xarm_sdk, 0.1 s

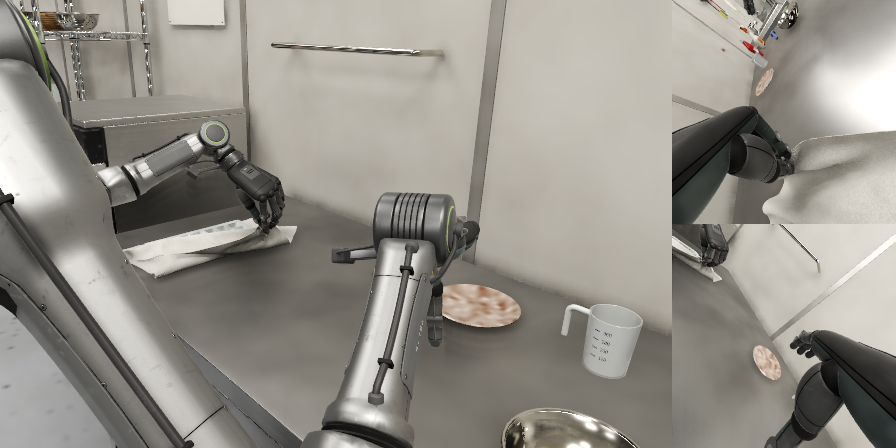R 598 -345 181, 42 0 -91, 77 53 36, 114, tips 18 -34 136, 25 145 134, 5 144 136, -15 145 131, -34 139 110. L 737 279 73, 29 2 -96, -20 98 -4, 0, tips 18 -48 149, 26 -63 150, 4 -59 151, -15 -57 145, -33 -60 129. Camera 16 -733 530, 65 68 -34, 73 -68 2
right.set_servo_cartesian([598.3, -344.7, 181.5, 158.5, 13.0, 119.9])
right.set_gripper_position(850)
right.move_thumb(17.7, -33.5, 135.5)
right.move_index(25.1, 144.6, 134.5)
right.move_middle(4.8, 144.4, 135.7)
right.move_ring(-15.0, 145.2, 131.0)
right.move_little(-33.9, 138.8, 110.3)
left.set_servo_cartesian([736.8, 279.0, 73.2, -177.8, 17.0, -168.0])
left.set_gripper_position(0)
left.move_thumb(17.7, -47.6, 149.4)
left.move_index(25.7, -63.3, 150.5)
left.move_middle(4.2, -59.5, 150.5)
left.move_ring(-15.1, -57.5, 144.9)
left.move_little(-33.3, -60.1, 129.5)

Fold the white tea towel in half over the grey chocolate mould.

right.set_servo_cartesian([598.3, -344.7, 181.4, 158.5, 13.0, 119.9])
right.move_thumb(17.8, -33.7, 135.4)
right.move_index(25.0, 144.7, 134.4)
right.move_ring(-14.9, 145.5, 130.9)
right.move_little(-34.5, 141.3, 107.7)
left.set_servo_cartesian([755.3, 318.5, 90.4, -177.3, 19.4, -166.3])
left.move_thumb(18.2, -60.8, 145.4)
left.move_index(24.6, -54.2, 148.1)
left.move_middle(4.8, -54.8, 148.2)
left.move_ring(-15.1, -57.7, 144.9)
left.move_little(-33.1, -60.5, 129.5)
